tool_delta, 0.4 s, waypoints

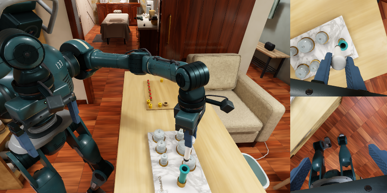R -215 306 286, 0 100 0, -48 0 -88, 110. L 139 391 343, 13 99 -5, -53 2 -84, 26. Base. Camera 637, 0 57 82, 100 0 0

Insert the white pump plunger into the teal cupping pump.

R500500500 L507512510500501500492 B500500500
